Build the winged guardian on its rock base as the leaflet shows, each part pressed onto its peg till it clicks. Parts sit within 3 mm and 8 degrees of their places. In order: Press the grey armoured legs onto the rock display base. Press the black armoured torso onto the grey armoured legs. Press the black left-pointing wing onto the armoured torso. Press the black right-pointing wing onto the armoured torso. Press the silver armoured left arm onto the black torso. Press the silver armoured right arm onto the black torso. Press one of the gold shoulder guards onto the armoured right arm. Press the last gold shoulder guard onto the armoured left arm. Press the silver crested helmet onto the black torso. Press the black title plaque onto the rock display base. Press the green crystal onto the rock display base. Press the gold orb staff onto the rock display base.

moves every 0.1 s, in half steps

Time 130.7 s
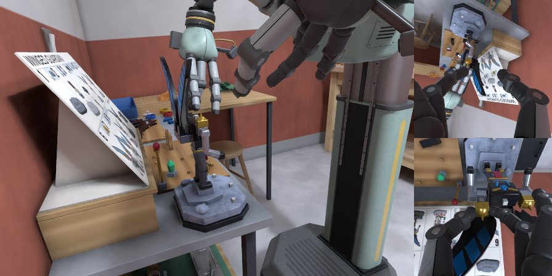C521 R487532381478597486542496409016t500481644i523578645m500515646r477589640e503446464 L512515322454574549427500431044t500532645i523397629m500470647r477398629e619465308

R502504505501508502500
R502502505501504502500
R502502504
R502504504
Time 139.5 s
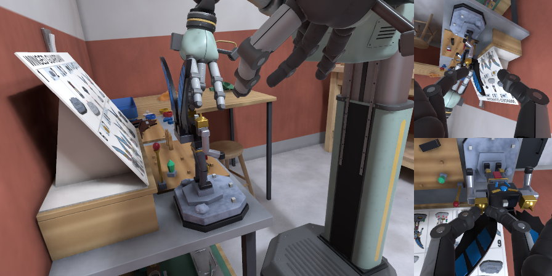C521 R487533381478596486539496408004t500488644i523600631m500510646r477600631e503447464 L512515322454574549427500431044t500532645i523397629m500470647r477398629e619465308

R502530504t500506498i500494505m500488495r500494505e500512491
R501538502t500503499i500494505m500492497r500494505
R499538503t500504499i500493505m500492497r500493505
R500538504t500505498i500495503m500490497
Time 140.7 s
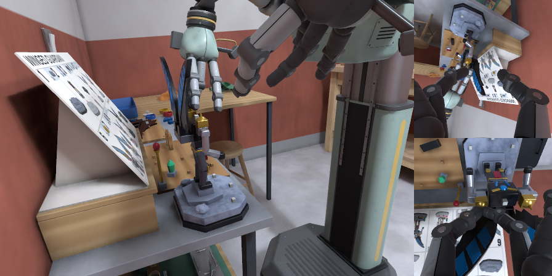C521 R487532381478596486539496408000t500490644i523590639m500505644r477589639e504446464 L512515322454574549427500431044t500532645i523397629m500470647r477398629e619465308

R502496504t500505498i500495503m500493497
R502490504t500501499i500501499m500498499r500501500
R504482505t500499500i500504497m500500499r500503498
R505472506r500503498e513476499
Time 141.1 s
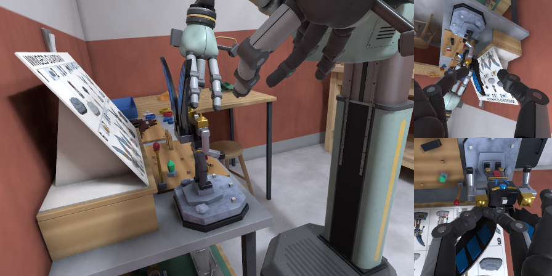C521 R487530382478596486539496408000t500491643i523588640m500504644r477588640e504445464 L512515322454574549427500431044t500532645i523397629m500470647r477398629e619465308

R507468510t500496501i500505497m500505501r500505497e517464503
R509478524499500503500t500492501i500508495m500509502r500508494e504472518
R511494543498500505500t500489501i500509494m500513502r500509493e489486534
R510512561498500505500t500487501i500508493m500514502r500508494e479496547
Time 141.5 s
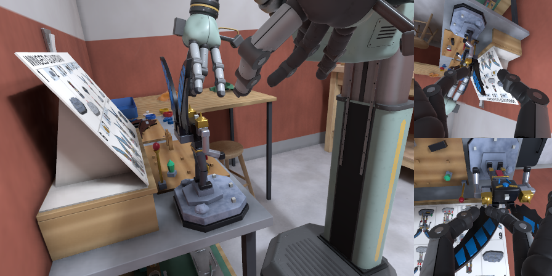C521 R489526386476596486539496408011t500484644i523596635m500513646r477596634e504439469 L513515322454574549427500431044t500532645i523397629m500470647r477398629e619465308

R510524575499498507500t500488501i500506495m500512501r500506495
R512534585498498510500t500492500m500508500
R514544593496498511500t500496500r500501499
R513550597497500512500i500501499
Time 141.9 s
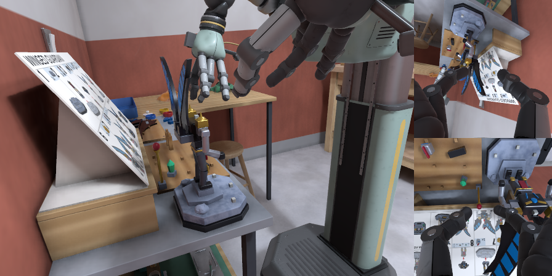C521 R490533404469594483541497409033t500473645i523602630m500524646r477599632e498440483 L512515322454574549427500431044t500532645i523397629m500470647r477398629e619465308

R513554597499500512500e480516557
R511558596499498512500r500503497e481520555
R509562593499498512500e480528548
R507566587498500510500e476548548
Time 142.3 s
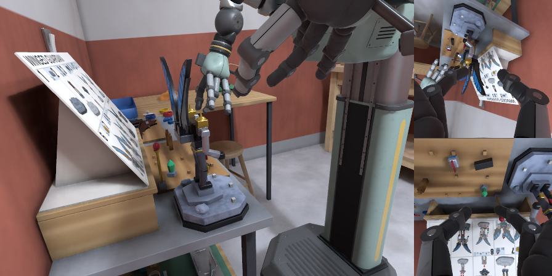C521 R491546424461590481542499409035t500473645i523603629m500525646r477600631e494444496 L512515322454574549427500431044t500532645i523397629m500470647r477398629e619465308

R505566579498500510500r500503497e475556547
R501564565497498508500e482554537
R499562551499498507500r500504496
R495554533500500504500
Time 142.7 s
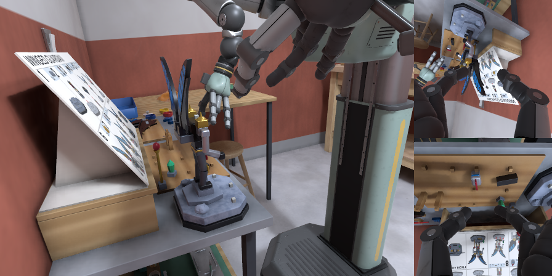C521 R491560438456587479543499409035t500473645i523603629m500525646r477600632e489456504 L512515322454574549427500431044t500532645i523397629m500470647r477398629e619465308

R493544519
R494530507501500502500
R496518502
hold
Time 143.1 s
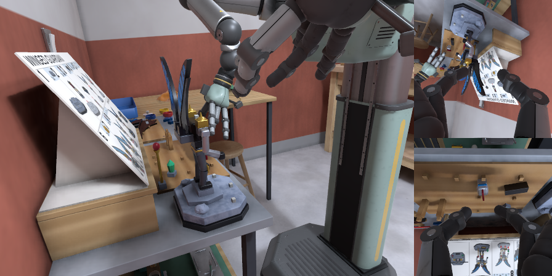C521 R489567440454586479542500409035t500473645i523603629m500525646r477600631e488462505 L512515322454574549427500431044t500532645i523397629m500470647r477398629e619465308

hold
hold
hold
R499504503
R496510500
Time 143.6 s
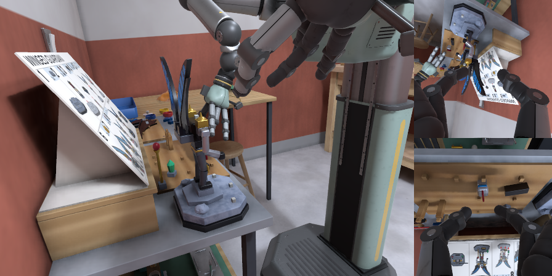C521 R489568440454587479542500409035t500473645i523603629m500525646r477600631e488462505 L512515322454574549427500431044t500532645i523397629m500470647r477398629e619465308

R493518499
R491528495
R489538496
R487542495e496528491
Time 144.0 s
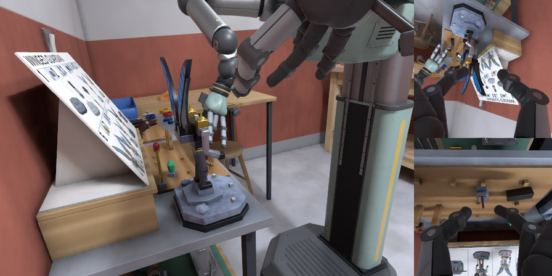C521 R487574438455587479542500409035t500473645i523603629m500525646r477600631e487468504 L512515322454574549427500431044t500532645i523397629m500470647r477398629e619465308

R488540497e497526493
R492534497e498536505
R496522500e497540517
R496512502e496530515
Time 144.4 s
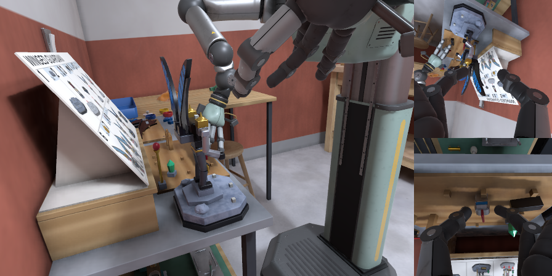C521 R485582437455587479542500409035t500473645i523603629m500525646r477600631e487474505 L512515322454574549427500431044t500532645i523397629m500470647r477398629e619465308

R499506503e500516509
hold
hold
hold
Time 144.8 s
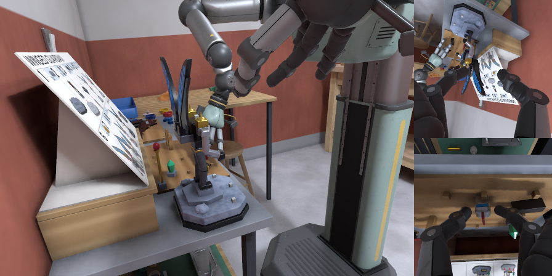C521 R484582437455587479542500409035t500473645i523603629m500525646r477600631e486476506 L512515322454574549427500431044t500532645i523397629m500470647r477398629e619465308

R503502501500502500500t500502500m500499500r500503498
R502504499t500505500m500496500
Rt500505500
Rt500505500m500496500
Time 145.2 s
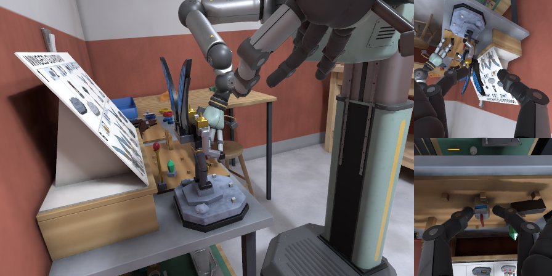C521 R484583437454587480541500409027t500477645i523603629m500522646r477602629e486477505 L512515322454574549427500431044t500532645i523397629m500470647r477398629e619465308

Rt500505500m500496500
Rt500505500m500496500
Rt500505500m500496500
Rt500506498i500499501m500490497r500499501
Rt500520491i500495504m500469485r500495504
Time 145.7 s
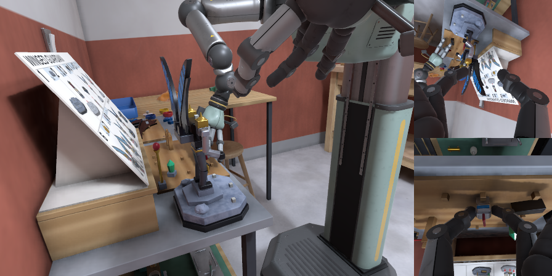C521 R484583437454587480541500409020t500481645i523602629m500519647r477602630e486477505 L512515322454574549427500431044t500532645i523397629m500470647r477398629e619465308

Rt500532481i500494505m500454468r500494505
Rt500535478i500494505m500451463r500494505
Rt500535478i500494505m500450462r500494505
R501494502t500534479i500494505r500494505
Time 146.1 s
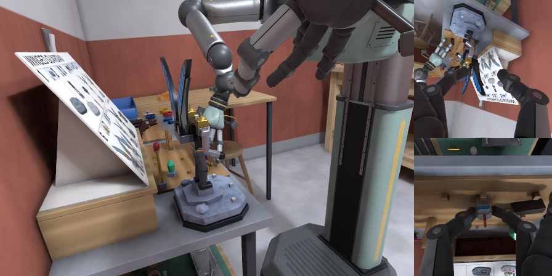C521 R484583437454587480541500409017t500484644i523595636m500518646r477595636e486477505 L512515322454574549427500431044t500532645i523397629m500470647r477398629e619465308

R501486502i500493505r500493505
R504474498i500493504r500493504
R508464494
R518454481500502500500i500495503r500495503
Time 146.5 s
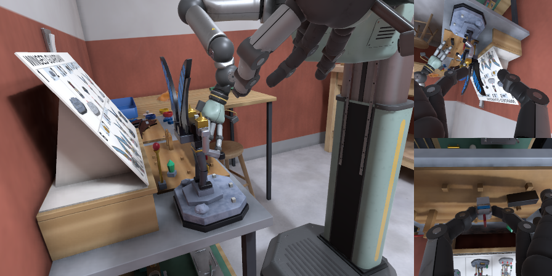C521 R485577435454587479541500409017t500484644i523587641m500518646r477587641e487474505 L512515322454574549427500431044t500532645i523397629m500470647r477398629e619465308

R528450470i500493504r500493504
R535442456500502500500e507462433
R537436446e514448424
R535432438498502501500e525430414
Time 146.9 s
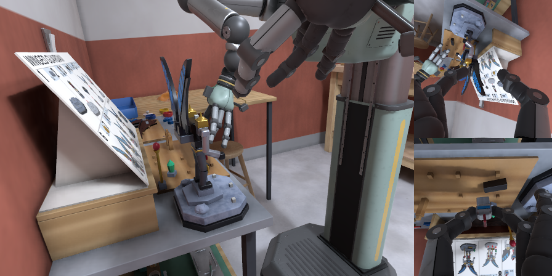C521 R493564425454587480540500408017t500484644i523581644m500518646r477581644e488465492 L512515322454574549427500431044t500532645i523397629m500470647r477398629e619465308

R535428431497504499500e533424417
R527430429e540422425
R521430425497504499500e541434435
R514432424e544440443
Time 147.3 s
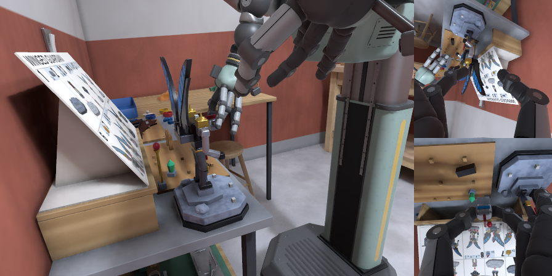C521 R499550409454587480537498407017t500484644i523581644m500518646r477581644e497449476 L512515322454574549427500431044t500532645i523397629m500470647r477398629e619465308

R507432420e549442447
R501434416497502499500e544458452
R495436417
R488442420497502499500
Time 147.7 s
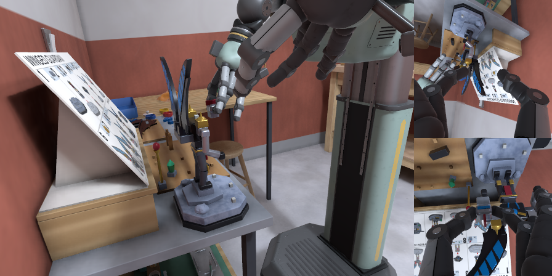C521 R499536390455587480536497407017t500484644i523581644m500518646r477581644e506439466 L512515322454574549427500431044t500532645i523397629m500470647r477398629e619465308

R483448424498502501500
R480456432498502501500
R481466443498502501500
R482478455
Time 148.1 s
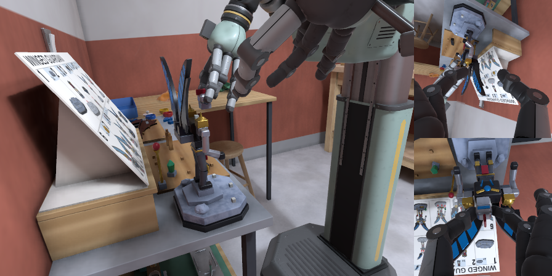C521 R495528376454587480534497406017t500484644i523581644m500518646r477581644e512438458 L512515322454574549427500431044t500532645i523397629m500470647r477398629e619465308

R483490468
R488500483498500501500
R493508494
hold
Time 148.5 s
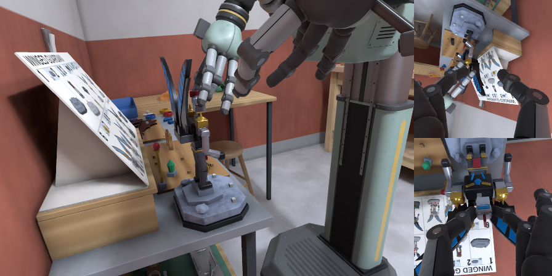C521 R492528372454587480534497406017t500484644i523581644m500518646r477581644e513440454 L512515322454574549427500431044t500532645i523397629m500470647r477398629e619465308

hold
hold
R500500504
R496502506498502501500
R493504510e503500497
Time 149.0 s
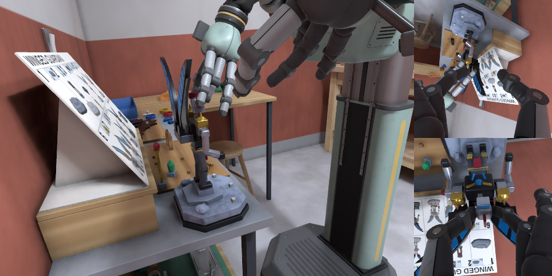C521 R492529372454586480534496406017t500484644i523581644m500518646r477581644e513441455 L512515322454574549427500431044t500532645i523397629m500470647r477398629e619465308

R493502510e503500497
R496502506501500502500
R500504504
R502504504500500500500
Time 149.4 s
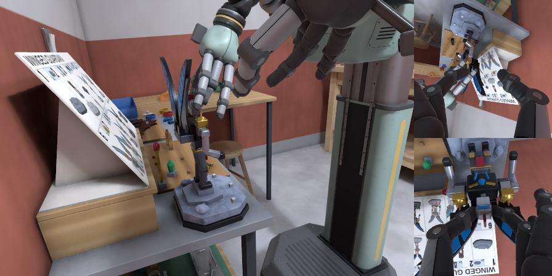C521 R491530373453586480533497406017t500484644i523581644m500518646r477581644e513440455 L512515322454574549427500431044t500532645i523397629m500470647r477398629e619465308

R502504504
R502506504
R502508504
R502510504
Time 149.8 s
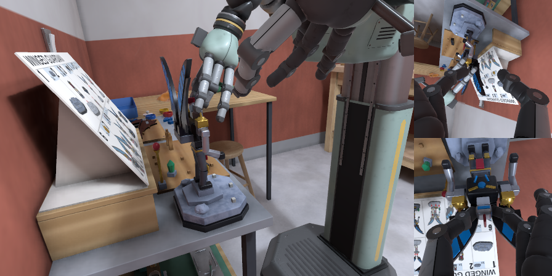C521 R491532373453586480533496406017t500484644i523581644m500518646r477581644e513441455 L512515322454574549427500431044t500532645i523397629m500470647r477398629e619465308

Rt500533480i500499500m500450461r500499500
hold
Ri500498500r500499500
Ri500498501r500498501
R500502504
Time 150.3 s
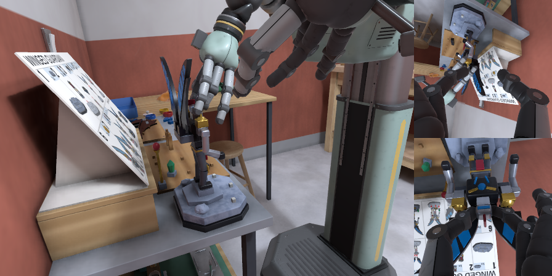C521 R491532373453586480533496406017t500484644i523578645m500518646r477579645e512442454 L512515322454574549427500431044t500532645i523397629m500470647r477398629e619465308

R499512503
R499522503
R499530503
R499536503t500534480m500450464
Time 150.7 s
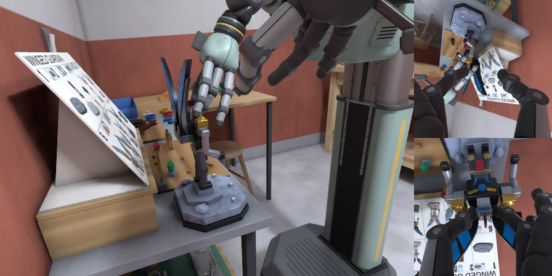C521 R490533373452586479533496406016t500484643i523578645m500518645r477578645e512443454 L513515322454574549427500431044t500532645i523397629m500470647r477398629e618465308

R499538503
R499534503
R501522502
R501512502
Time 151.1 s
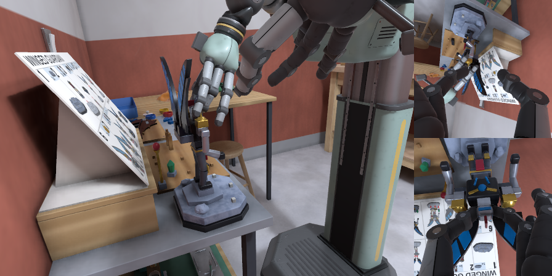C521 R490533373452585479533496406016t500485643i523578645m500519645r477577645e512443454 L513515322454574549427500431044t500532645i523397629m500470647r477398629e618465308

R502502504
R502494504
hold
R502496504
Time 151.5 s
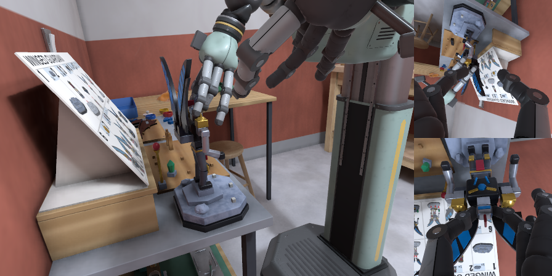C521 R490533373453586480533496406017t500484643i523578645m500518646r477577645e512443454 L512515322454574549427501431044t500532645i523397629m500470647r477398629e618465308

hold
R502496504
Rt500522489m500465482
R502498504t500504499m500493499
R502500504t500499500m500500501
Rm500500499
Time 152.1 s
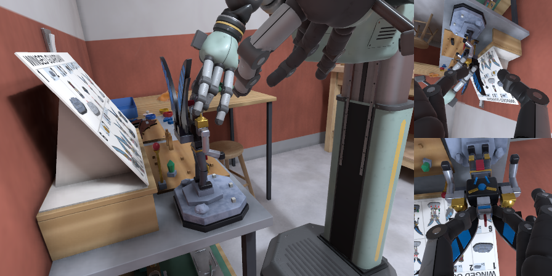C521 R491533373453586480533496406020t500483644i523578645m500520647r477577645e512442455 L512515322454574549427500431044t500532645i523397629m500470647r477398629e619465308

Rt500500499m500500499
Rt500499499
Rt500497500m500502500
Rt500496500
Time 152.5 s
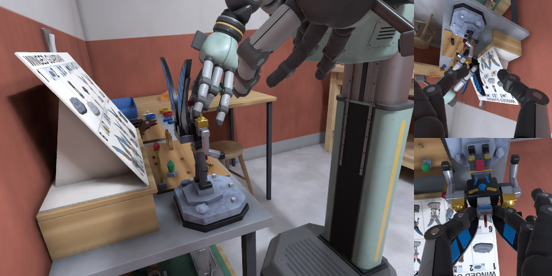C521 R490533373453586480533496406023t500481643i523578645m500522646r477577645e512443454 L512515322454574549427500431044t500532645i523397629m500470647r477398629e618465308

R503498503t500497500m500502500
R504492505i500505498m500501500r500505498
R507482506t500497501i500514492r500514492
R510472507t500497501i500514492r500514492
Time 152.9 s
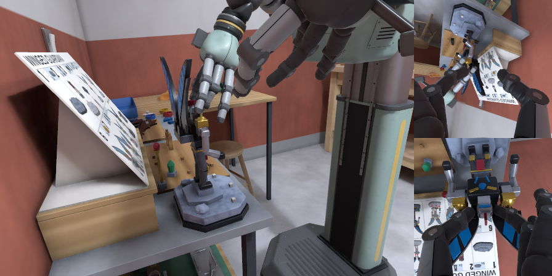C521 R491531373453586480533496406028t500478643i523583643m500523646r477583643e512442455 L512515322454574549427500431044t500532645i523397629m500470647r477398629e619465308

R510470508500496500500t500497501i500513491r500513491e507478506
R508476514503486501500i500512491r500513491
R506486519503476503500t500498501i500510492r500510492
R505492522503466503500
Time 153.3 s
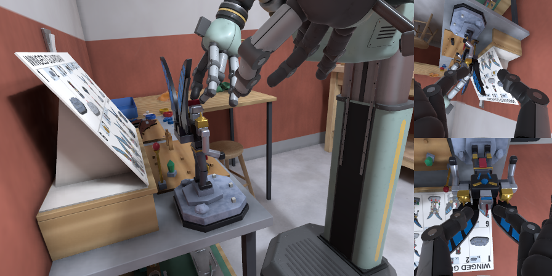C521 R493527375454586477543498410030t500475644i523599632m500523646r477599632e511437459 L513515322454574549427500431044t500532645i523397629m500470647r477398629e619465308

R503496527506456504500i500504497r500503497
R505502531509448505500
R506504532509444505500
R505506535509442505500e475494562
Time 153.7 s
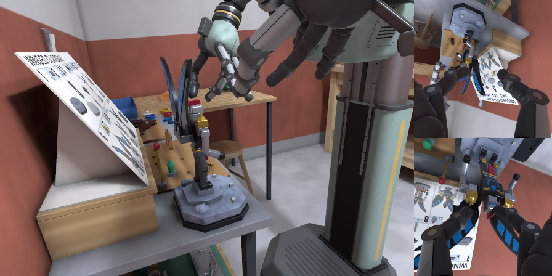C521 R494527381462586466573505432032t500474645i523603629m500523646r477602629e505435471 L512515322454574549427500431044t500532645i523397629m500470647r477398629e619465308

R505508535509442505500e477496561
R504510533509442505500e478502558
R503512531509440505500e481506555
R503514531509440505500e483508549
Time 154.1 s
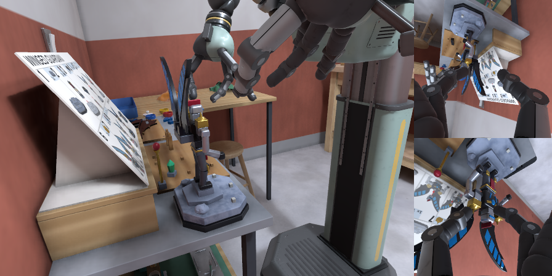C521 R494530387475587458595512470032t500474645i523603629m500524646r477602629e501434485 L512515322454574549427500431044t500532645i523397629m500470647r477398629e619465308

R504516533509440505500e485510544
R502518534509440505500e486510537
R503518531507440506500e491508528
R502520530507442506500
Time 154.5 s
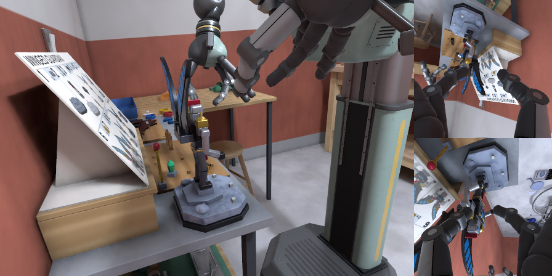C521 R495534394491590456597517515032t500474645i523603629m500524646r477602629e498435494 L512515322454574549427500431044t500532645i523397629m500470647r477398629e619465308

R503522531510440507500
R502524530510440507500
R502524530509442505500
R501526532509442505500
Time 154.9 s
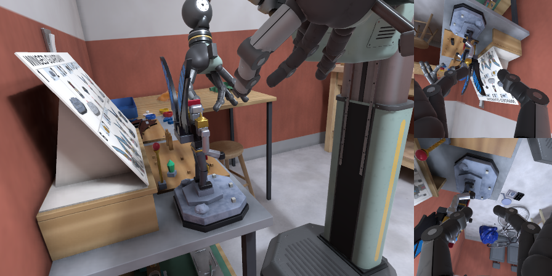C521 R495539400506592462581518556032t500474645i523603629m500524646r477602629e497437495 L512515322454574549427500431044t500532645i523397629m500470647r477398629e619465308

R502526530508442507500
R502528530508442507500e496514482
R502530528509442505500e491522480
R502534528509442505500e491526476
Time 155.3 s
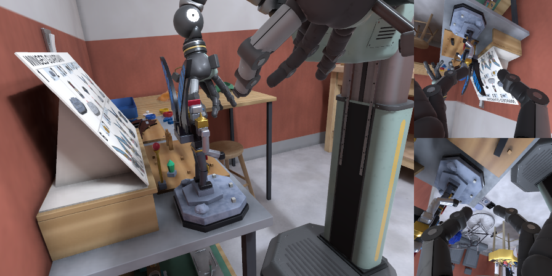C521 R496546406516595473548517586032t500474645i523603629m500524646r477602629e496439493 L512515322454574549427500431044t500532645i523397629m500470647r477398629e619465308

R502534528510442507500e495522469
R504536529510442507500e496522467
R503536527509444505500e497520464
R503538527507444506500e499522463
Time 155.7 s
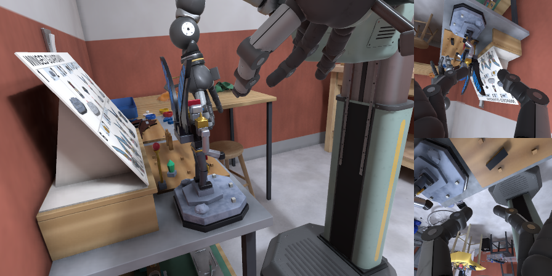C521 R496554412521597487507511599032t500474645i523603629m500524646r477602629e496443487 L512515322454574549427500431044t500532645i523397629m500470647r477398629e619465308

R502540528507444506500e497530464
R501538526509448505500e499528463
R502538523507452506500e501524464
R503536521507456506500e499528470
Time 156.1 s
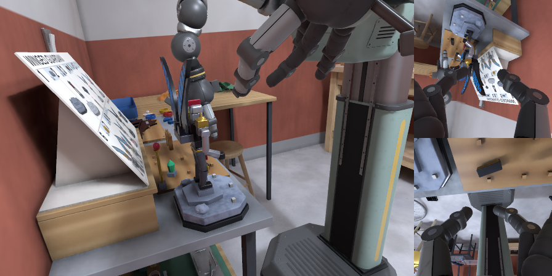C521 R496563417519598501468506595032t500474645i523603629m500524646r477602629e495448480 L512515322454574549427500431044t500532645i523397629m500470647r477398629e619465308

R500532520506464504500e496532477
R500526513503474503500e497530479
R498522510502482504500
R495516504501490502500
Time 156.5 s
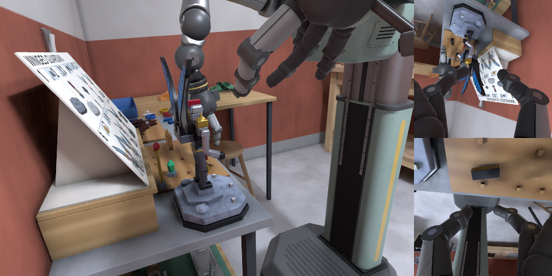C521 R495569420516598508448502586032t500474645i523603629m500524646r477602629e495454476 L512515322454574549427500431044t500532645i523397629m500470647r477398629e619465308

R496510502
hold
R501500502
hold
hold
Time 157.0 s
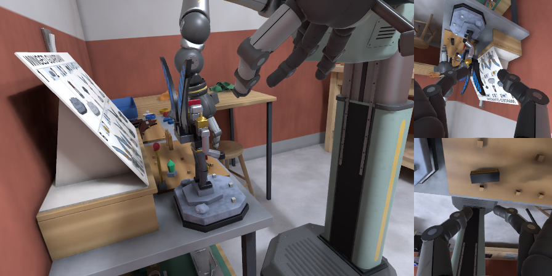C521 R495570420516598508447501585032t500474645i523603629m500524646r477602629e495455475 L512515322454574549427500431044t500532645i523397629m500470647r477398629e619465308

R501502502t500497500m500503500
R498504501t500494500m500507500e497516497
R496508500502500499500t500491500m500510500e496524495
R493512499504500498500t500489500m500511500e497528488
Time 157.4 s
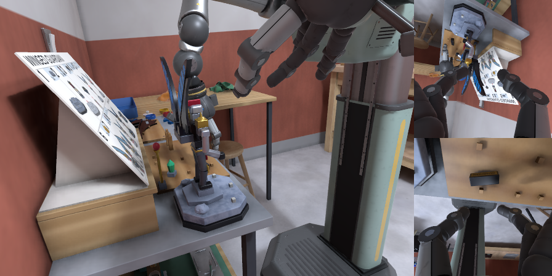C521 R494572419516598509447501585045t500468645i523603629m500531646r477602629e494457475 L512515322454574549427500431044t500532645i523397629m500470647r477398629e619465308

R490516498t500489500m500510500
R488522497503500497500
R486526498
R485528496502500499500e501536482
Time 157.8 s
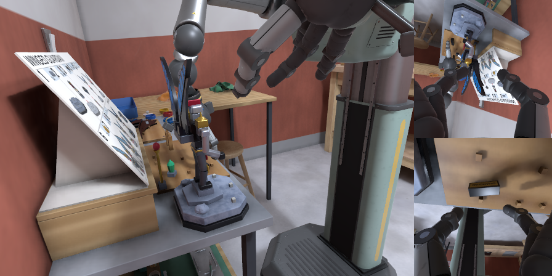C521 R491577418518598511447500585062t500460645i523603629m500539646r477602629e495462472 L512515322454574549427500431044t500532645i523397629m500470647r477398629e619465308

R486528498e499540487
R489526500e502534486
R492520501e503522488
R494514501e502516490
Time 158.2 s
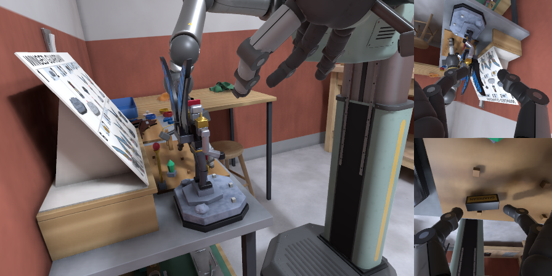C521 R488583417518598512447500585062t500459645i523603629m500539646r477602629e494469470 L512515322454574549427500431044t500532645i523397629m500470647r477398629e619465308

R496510502e501514493
R496506502e500516496
Re501516497
hold
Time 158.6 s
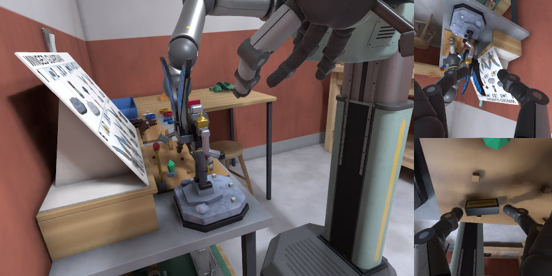C521 R487584417518598512447500585062t500459645i523603629m500539646r477602629e494472469 L512515322454574549427500431044t500532645i523397629m500470647r477398629e619465308

hold
hold
R502502504498498505500t500504500m500497500
R501504502495498509500t500505500m500495500
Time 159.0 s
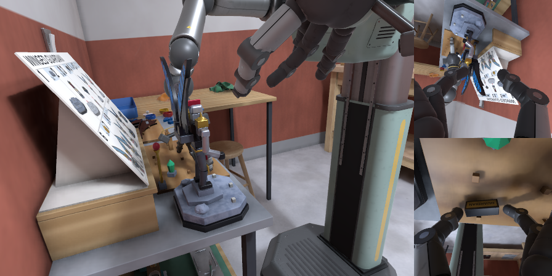C521 R487584417516598511446499584060t500460645i523603629m500538646r477602629e494472470 L512515322454574549427500431044t500532645i523397629m500470647r477398629e619465308

R503502501t500505500
Rt500505500m500495500
Rt500505500m500495500
Rt500505500m500495500
